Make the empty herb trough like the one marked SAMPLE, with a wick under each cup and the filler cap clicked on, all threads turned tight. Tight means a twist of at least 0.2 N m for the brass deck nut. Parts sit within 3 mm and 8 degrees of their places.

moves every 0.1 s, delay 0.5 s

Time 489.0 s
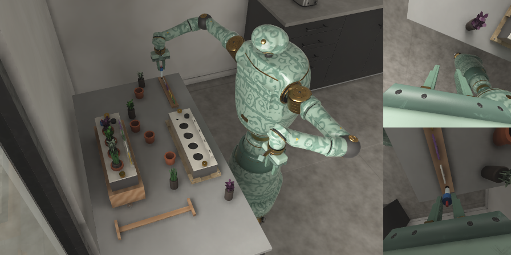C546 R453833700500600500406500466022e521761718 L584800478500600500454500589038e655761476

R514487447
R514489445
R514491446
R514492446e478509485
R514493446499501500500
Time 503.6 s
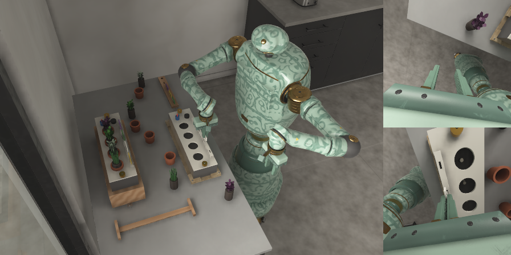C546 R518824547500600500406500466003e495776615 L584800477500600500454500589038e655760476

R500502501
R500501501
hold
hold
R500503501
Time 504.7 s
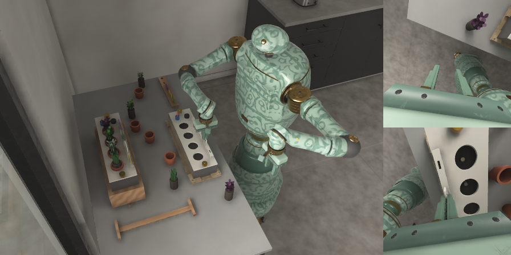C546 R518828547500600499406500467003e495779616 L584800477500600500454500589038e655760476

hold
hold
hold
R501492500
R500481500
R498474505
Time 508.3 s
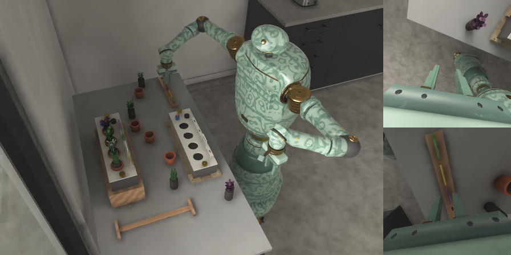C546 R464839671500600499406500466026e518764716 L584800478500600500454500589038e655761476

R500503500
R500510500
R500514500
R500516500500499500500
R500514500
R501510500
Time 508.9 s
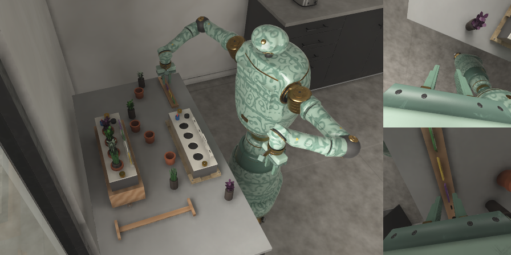C546 R463841673500600500406500466026e518765716 L584800478500600500454500589038e655761476

R501505500
hold
hold
R500500501500500500474
hold
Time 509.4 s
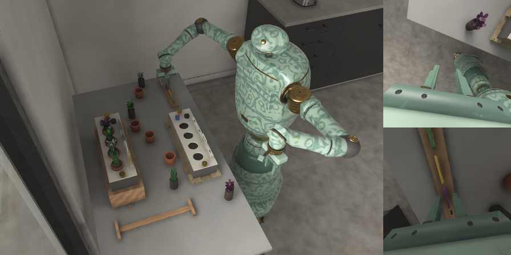C546 R462848673500600500406500465026e516766715 L584800478500600500454500589038e655761476

hold
hold
R500498500
R500490500
R501480500
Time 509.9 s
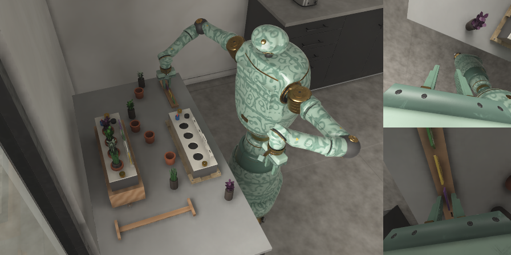C546 R463850673500600500406500465006e516767715 L584800478500600500454500589038e655761476

R501474499
R502472497
R506471485
R513472473500501500500
R517475463
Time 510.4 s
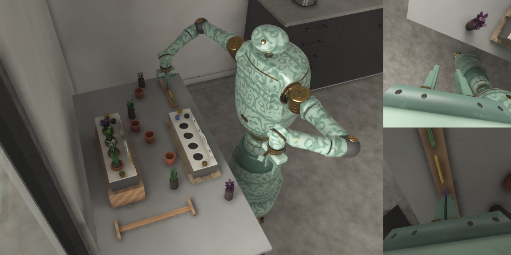C546 R462847673500600500406500465003e516766715 L584800478500600500454500589038e655761476

R520479456
R521483454
R522486454
R522487453e478504481
R522488453
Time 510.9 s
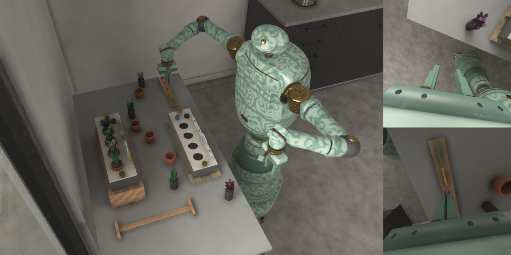C546 R466832665499600500406499466003e518764716 L584800478500600500454500589038e655761476

R522489453
R522491452
R522492452
R523493453
R522494453
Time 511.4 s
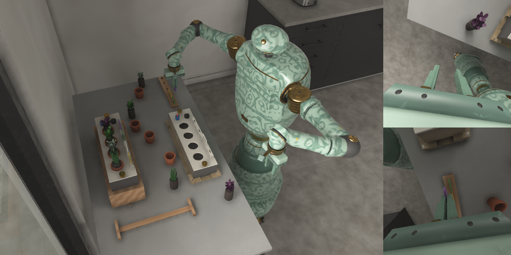C546 R478823641499600500406499466003e509767709 L584800478500600500454500589038e655761476

R522495453
R522497453499501500500
R523498452
R523501453
R521504456
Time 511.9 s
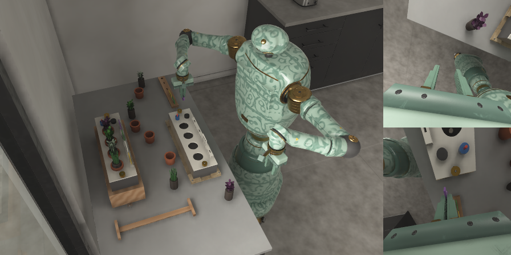C546 R490819615500600501406500466003e495770690 L584800478500600500454500589038e655760476

R515508468
R509510481
R504508492
hold
hold
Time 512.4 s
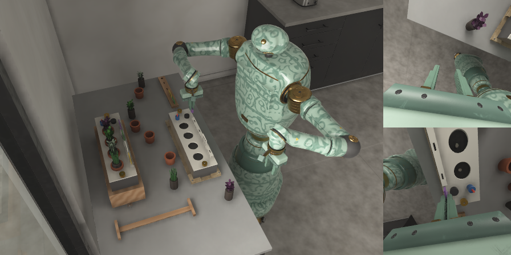C546 R502818590500600501406500466003e486773663 L584800477500600500454500589038e655760476

hold
R501503500
R501507500
R500508500
R500507501
R500507502
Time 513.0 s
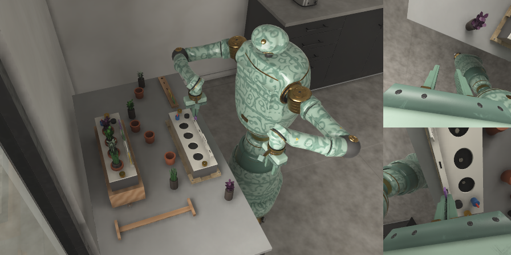C546 R506822582500600500406500466003e486776652 L584800478500600500454500589038e655760476

R500507503
R500506502
R500504501
R500502501
hold
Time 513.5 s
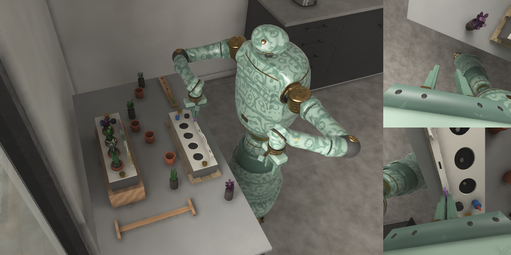C546 R506825582500600500406500466003e486778652 L584800477500600500454500589038e655760476

hold
hold
R500504501
R500507501
R500505501
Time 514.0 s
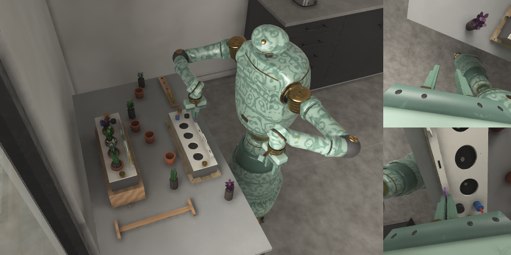C546 R506828583500600500406500466003e486779653 L584800477500600500454500589038e655760476

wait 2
R500503501501499500515
hold
R500501500500500500500
hold
R501498500
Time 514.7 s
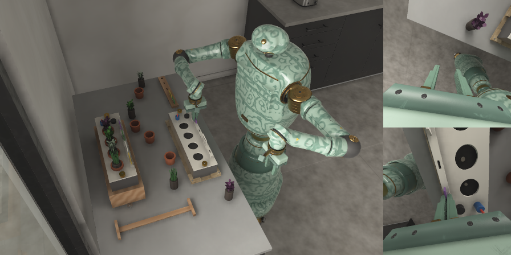C546 R506829583500600499406500467003e486780653 L584800477500600500454500589038e655760476

R501489500e499497499
R500478501e498491499
R497472506
R494474513500500500508
R487483526
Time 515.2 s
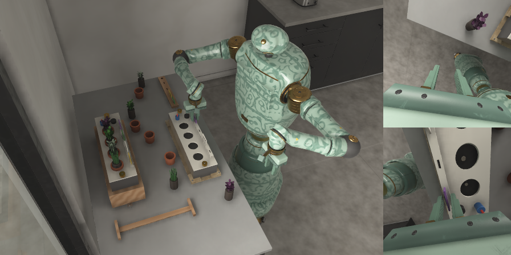C546 R506830583500600500406500466018e486780653 L584800478500600500454500589038e655760476

R480495538
R476504545
R477508546
R477511546
R477513546
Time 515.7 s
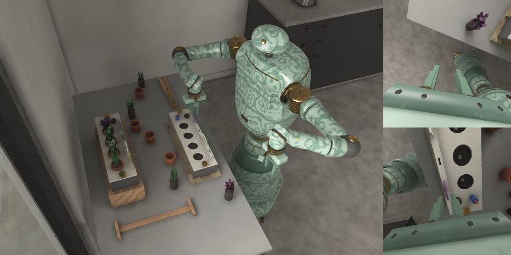C546 R504819585500600500406500466025e485774655 L584800477500600500454500589038e655760476

R478515545
R478516544
R477518544
R478520542
R479523540
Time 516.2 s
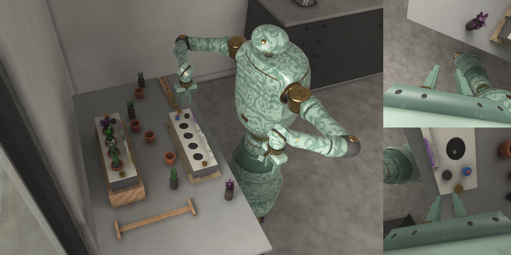C546 R492821608500600499406500466026e490772681 L584800478500600500454500589038e655760476

R481524536501499500500
R487522526
R493518515
R497511506
hold
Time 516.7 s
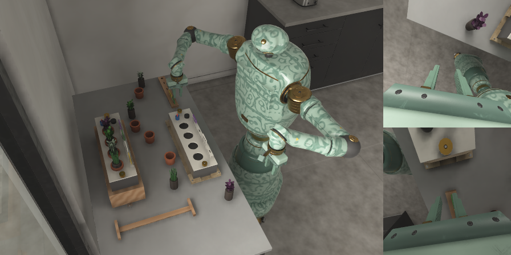C546 R480831631500600500406500466026e502771701 L584800478500600500454500589038e655760476

hold
R501499500
R501500500
R501506499
R501513499
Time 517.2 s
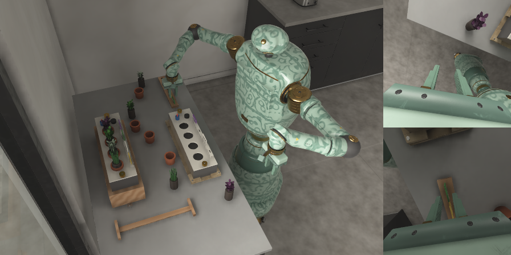C546 R474841643500600500406500465026e507771706 L584800478500600500454500589038e655761476

R501516499
R500515499
R500512499
R501508500
hold
hold
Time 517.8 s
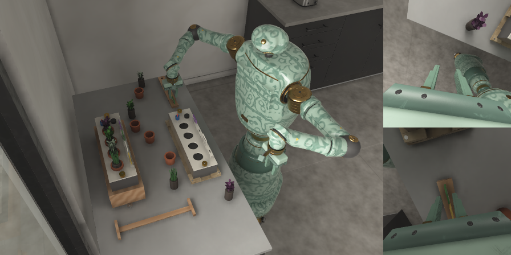C546 R474844643500600500406500465026e506772706 L584800478500600500454500589038e655761476

hold
R500500500500500500474
hold
hold
hold
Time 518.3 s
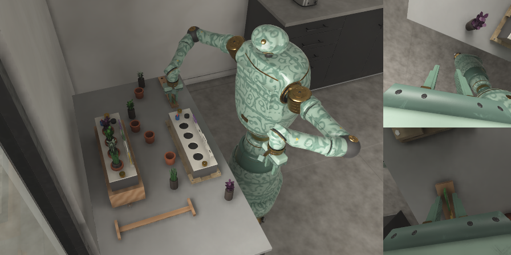C546 R474850642500600500406500465026e506774704 L584800478500600500454500589038e655761476

R500494500
R500485500
R501477500
R501473499
R504470491
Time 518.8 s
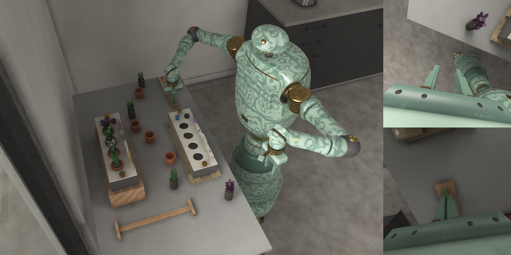C546 R474850642500600500406500465003e506774704 L584800478500600500454500589038e655761476

R511469478500500500500
R516470467
R519473460
R521476457
R522479456
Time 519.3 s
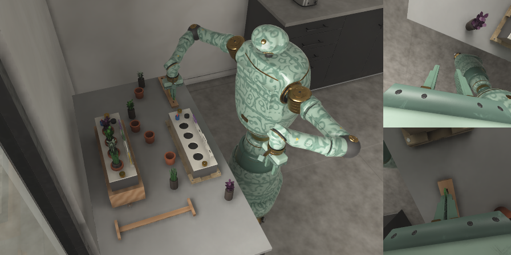C546 R474840642500600500406500465003e506771706 L584800478500600500454500589038e655761476

R522481455
R522483455499501500500
R522484454
R522485454
R522487453
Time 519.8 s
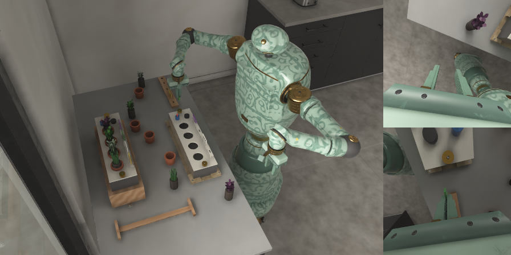C546 R484825623499600500406500465003e498771696 L584800478500600500454500589038e655761476

R523489453
R523492453
R524495453
R523502454
R522511456
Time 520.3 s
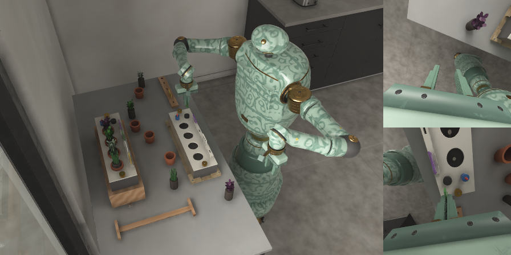C546 R496816598499600500406500466003e488771672 L584800478500600500454500589038e655761476

R517518465e508516465
R509521480
R503517493
hold
R500502501
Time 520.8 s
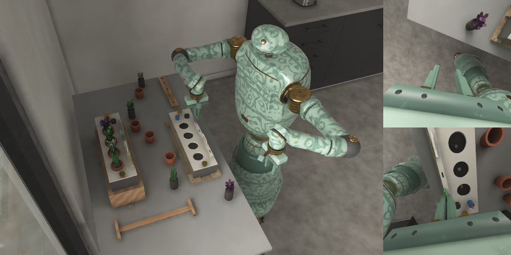C546 R508814573500600501406500466003e485771643 L584800477500600500454500589038e655761476

hold
hold
R500504499502500500500
R500508498503501501500
R501508498
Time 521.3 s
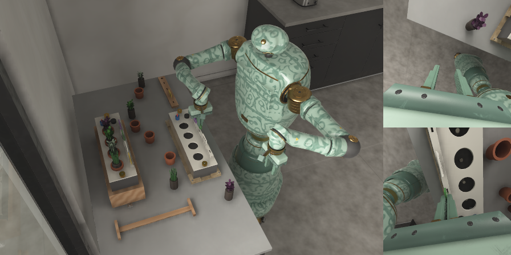C546 R512822565500600500406500466003e488777633 L584800478500600500454500589038e655761476

R501506499
R500506502
R500507504
R500506502
R500505501
R500503501
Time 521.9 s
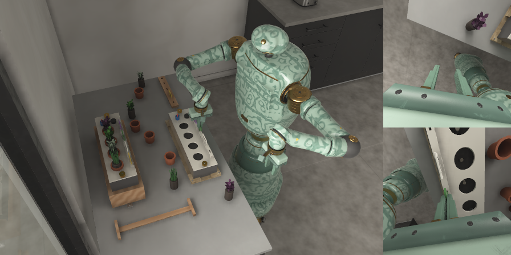C546 R512824564499600503406500467003e489777631 L584800477500600500454500589038e655761476

hold
hold
hold
R500503501
R500507501
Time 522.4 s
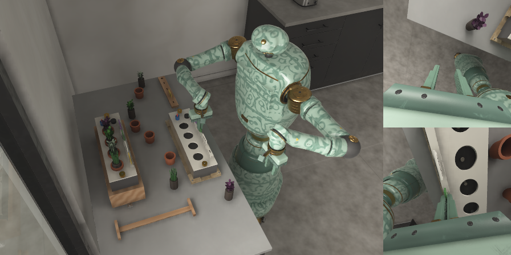C546 R512828564499600502406500467003e489779632 L584800477500600500454500589038e655761476

hold
hold
hold
R500504501501500500515
hold
hold
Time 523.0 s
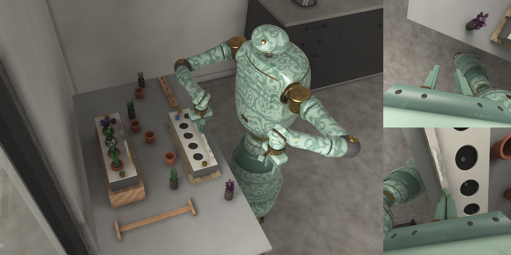C546 R512829564499600502406500467003e489780632 L584800478500600500454500589038e655761476

hold
R501497500
R501488500
R500478501
R497473506
R494474513
